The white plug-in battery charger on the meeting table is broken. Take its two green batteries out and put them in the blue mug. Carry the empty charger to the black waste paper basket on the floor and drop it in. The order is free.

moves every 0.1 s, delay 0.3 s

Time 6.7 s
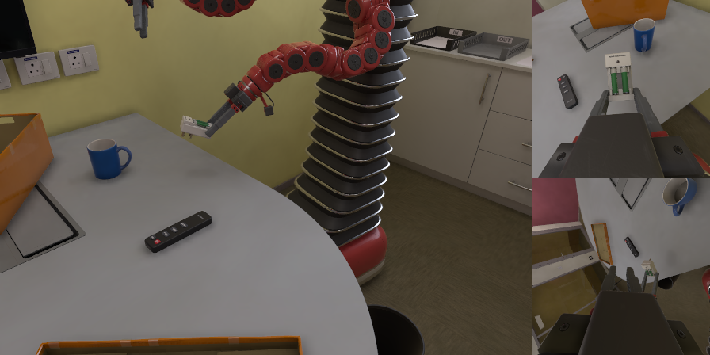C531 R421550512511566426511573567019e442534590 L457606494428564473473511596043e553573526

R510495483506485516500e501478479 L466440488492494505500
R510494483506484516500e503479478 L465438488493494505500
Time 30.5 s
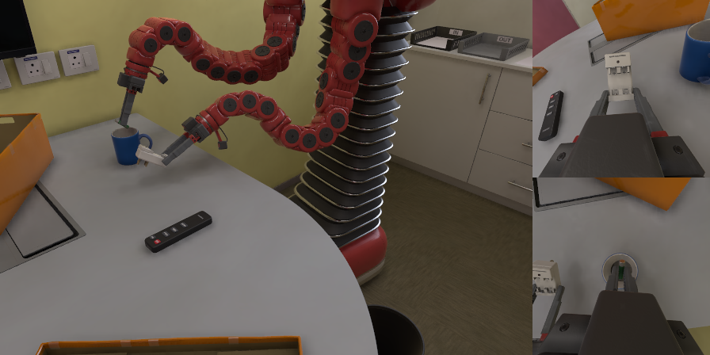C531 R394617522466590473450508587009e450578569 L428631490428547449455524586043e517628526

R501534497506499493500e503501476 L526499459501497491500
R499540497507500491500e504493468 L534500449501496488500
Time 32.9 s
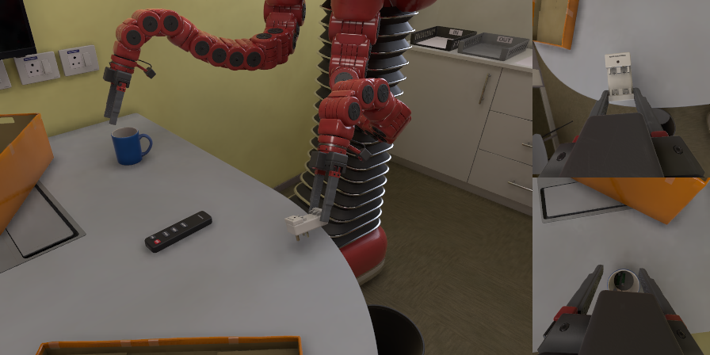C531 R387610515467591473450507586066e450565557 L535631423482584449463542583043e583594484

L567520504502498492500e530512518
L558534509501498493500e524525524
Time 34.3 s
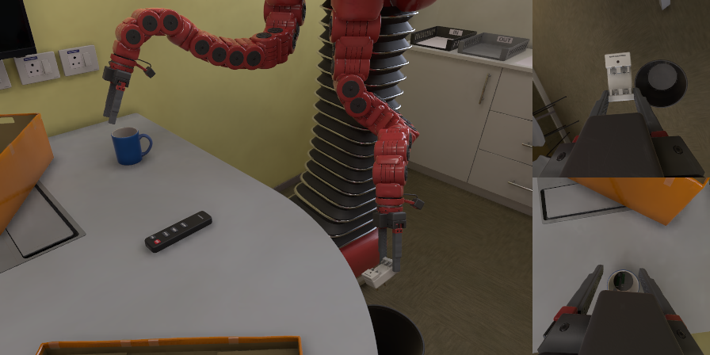C531 R387610515467591473450507586066e450565557 L581685437502589454467544584043e600626515

L517565519500499497500
L518565519501499497500
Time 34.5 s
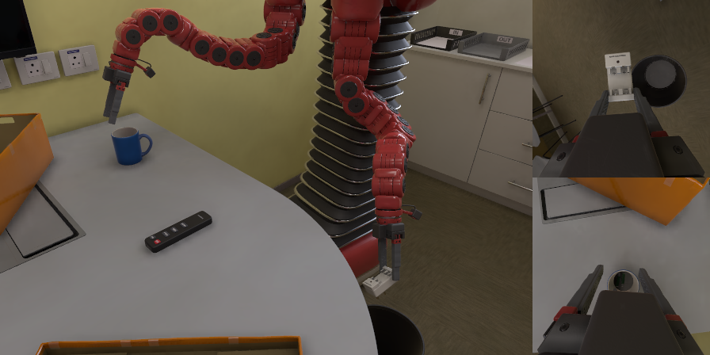C531 R387610515467591473450507586066e450565557 L584697441504589454468545584043e600630518

L518565517501499497500
L518565517501499497500
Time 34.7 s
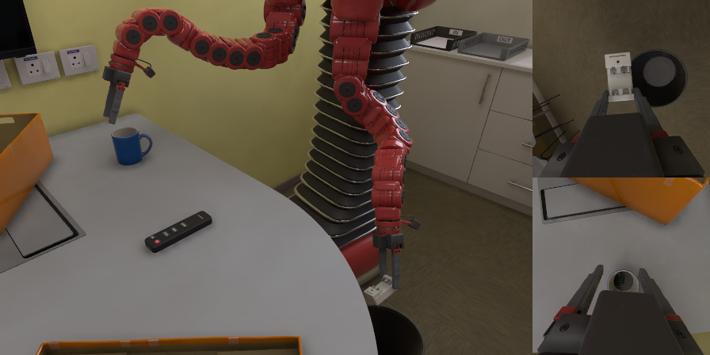C531 R387610515467591473450507586066e450565557 L587708444505589454469545584043e599636521

L518565516500499497500
L517562516500499497500
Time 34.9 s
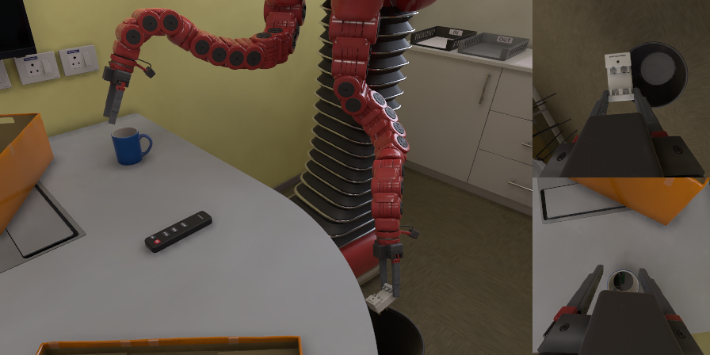C531 R387610515467591473450507586066e450565557 L590719447507589455469545584043e598641523

L515557514501499497500
L511545511
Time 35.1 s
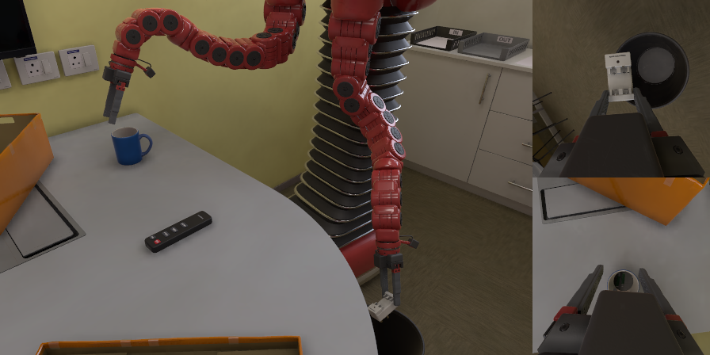C531 R387610515467591473450507586066e450565557 L593730449509589455469545584043e596646523

L508531508
L504517506500499499500
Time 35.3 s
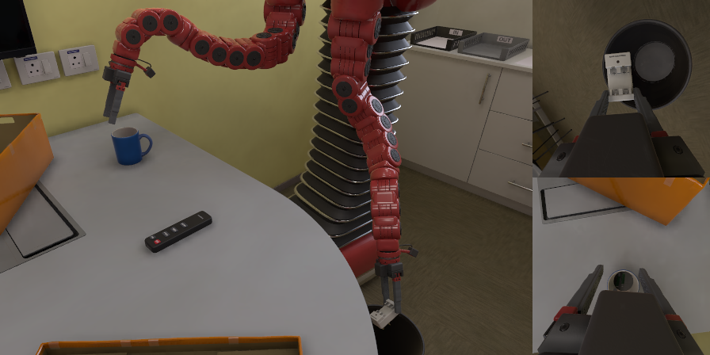C531 R387610515467590473450507586066e450565557 L596741452510589456470545584043e592650523

L501506501
hold
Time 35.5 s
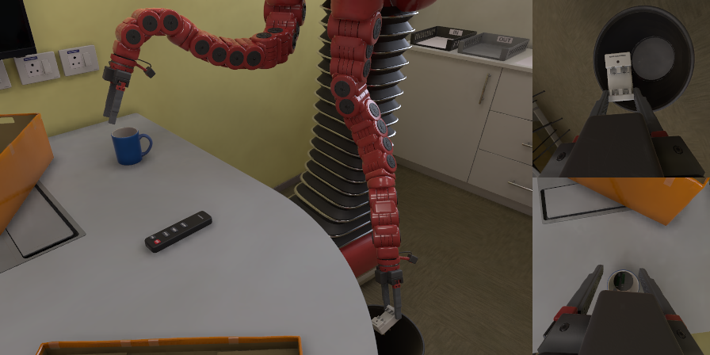C531 R387610515467591473450507586066e450565557 L598747454511589456470545584043e589653521

hold
hold
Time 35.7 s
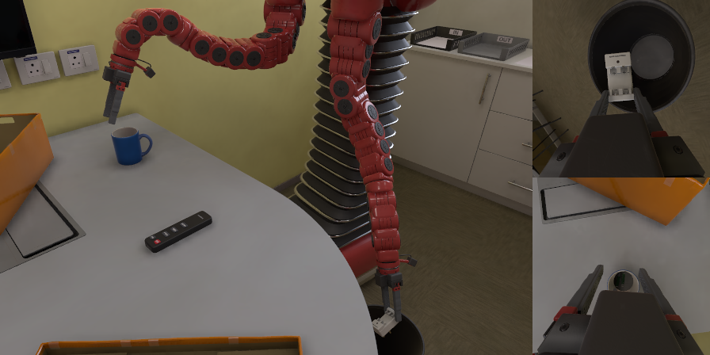C531 R387610515467591473450507586066e450565557 L599749454512589456470545584043e588654520

hold
L500499500500500500529
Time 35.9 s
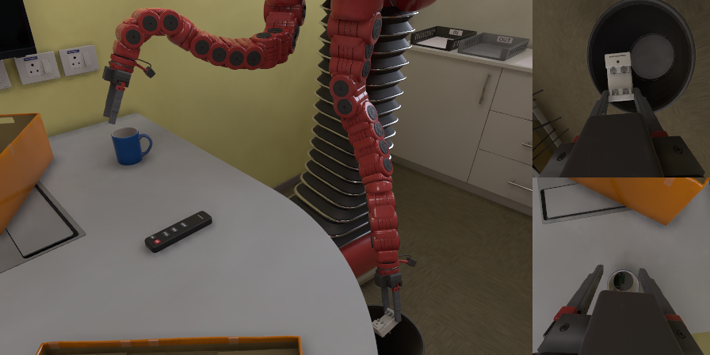C531 R387610515467591473450507586066e450565557 L598749454512589456470545584043e588654520

hold
hold
hold
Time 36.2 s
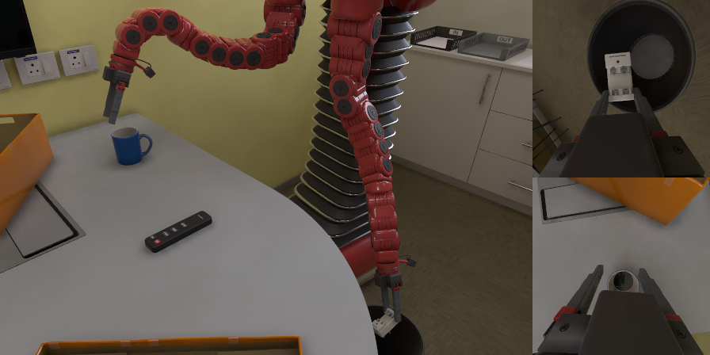C531 R387610515467591473450507586066e450565557 L598749454512589456470545584043e588654520

hold
hold
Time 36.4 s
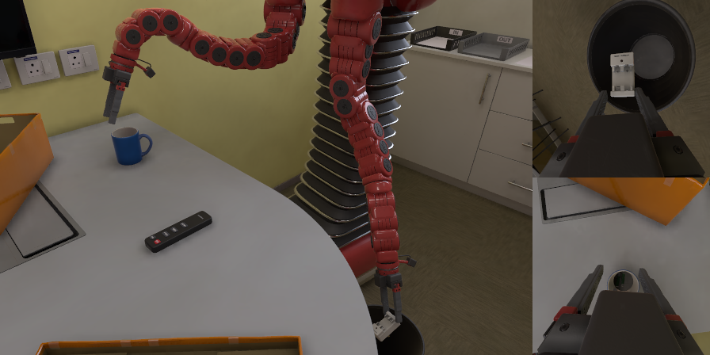C531 R387610515467591473450507586066e450565557 L598749454512589456470545584066e587654520

L501495499
L502489495
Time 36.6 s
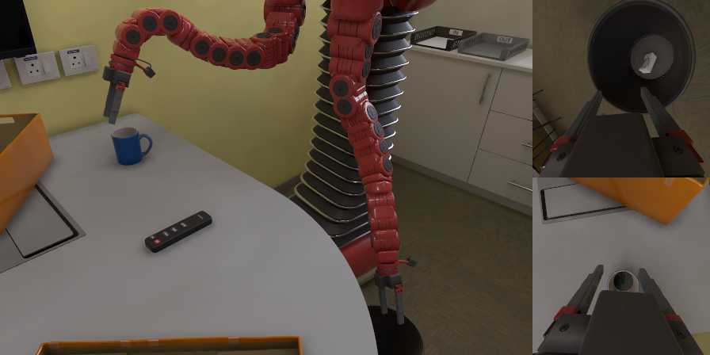C531 R387610515467591473450507586066e450565557 L598749454512589456470545584072e587654520

L503479489
L504469482
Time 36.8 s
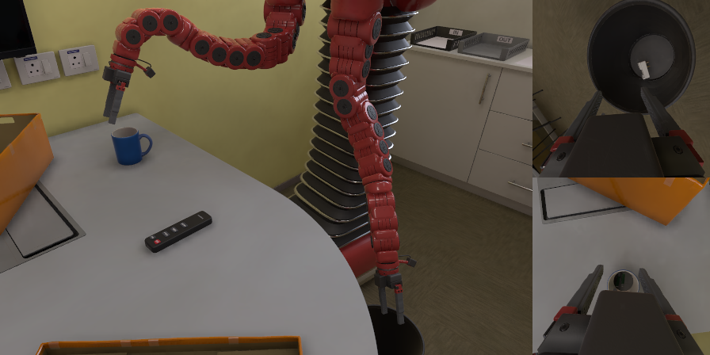C531 R387610515467591473450507586066e450565557 L598749454512589456470545584072e588654520

L505465479
L504469481
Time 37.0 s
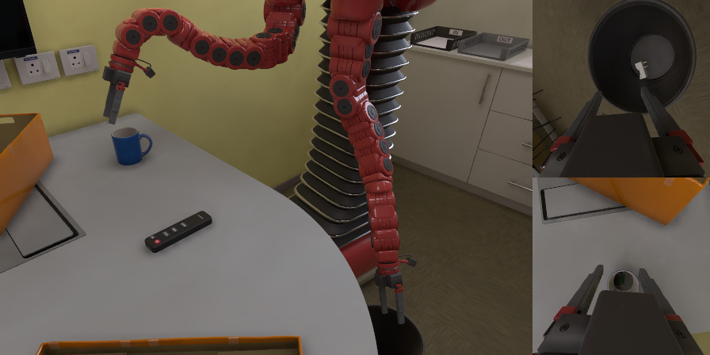C531 R387610515467591473450507586066e450565557 L599748453512589456470545584072e589653520

L503477486
hold
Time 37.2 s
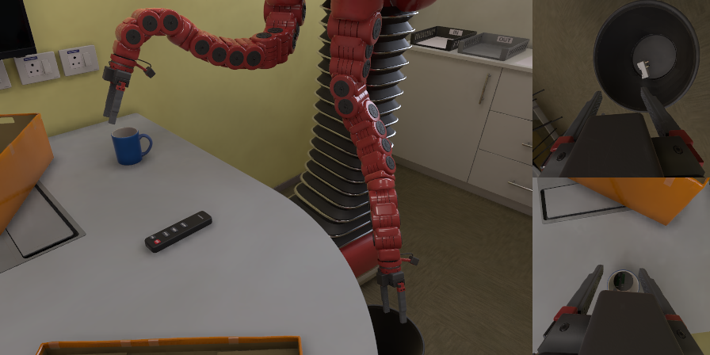C531 R387610515467591473450507586066e450565557 L600743450512589456470545584072e591650519

L500494498
L500497499
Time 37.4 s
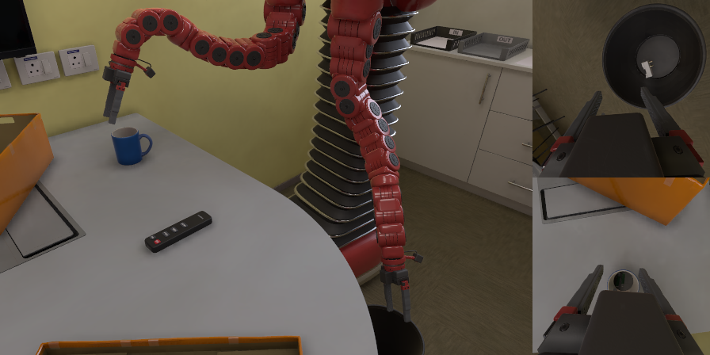C531 R387610515467591473450507586066e450565557 L600737446512589456470545584072e593648517

hold
hold
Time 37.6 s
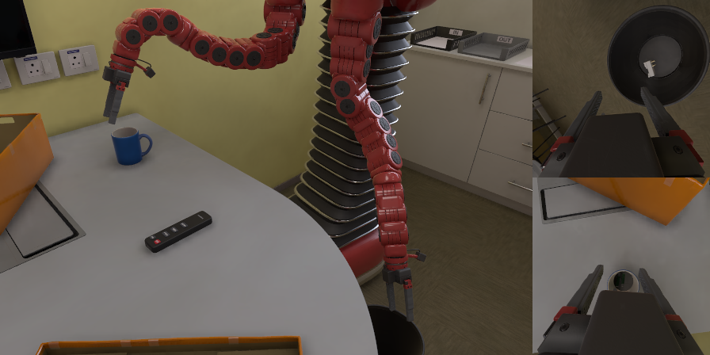C531 R387610515467591473450507586066e450565557 L600736446512589456470545584072e593647517

hold
hold
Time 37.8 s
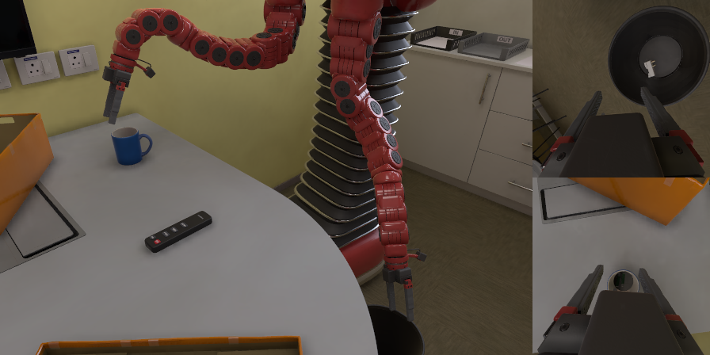C531 R387610515467591473450507586066e450565557 L600736445512589456470545584072e593647517

hold
L500498500
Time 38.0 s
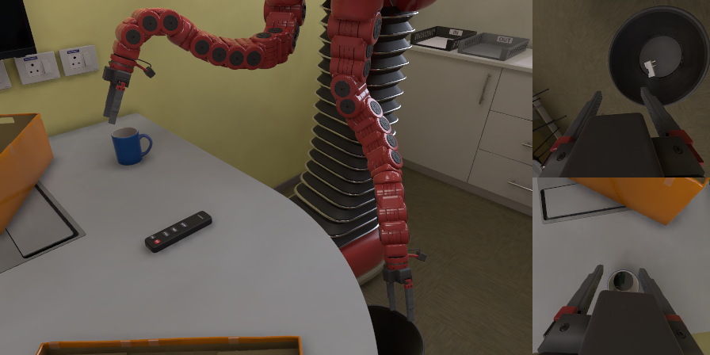C531 R387610515467591473450507586066e450565557 L600736445512589456470545584072e593647517

hold
hold
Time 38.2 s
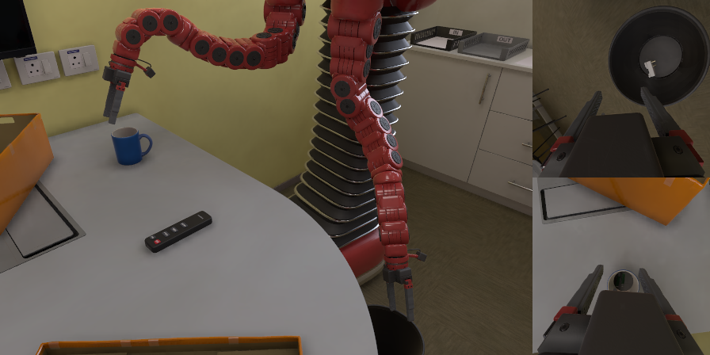C531 R387610515467591473450507586066e450565557 L600736445512589456470545584072e593647517

hold
hold
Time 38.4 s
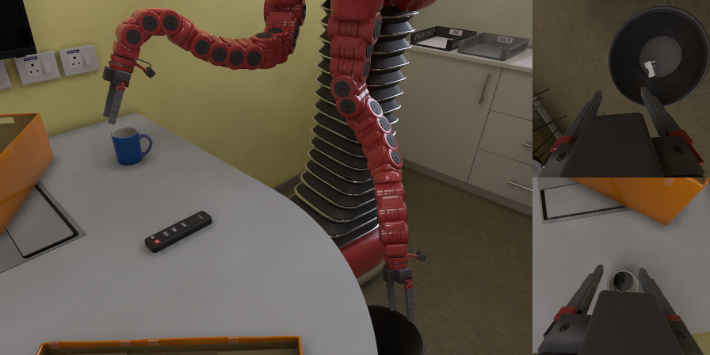C531 R387610515467591473450507586066e450565557 L600736445512589456470545584072e593647517

done
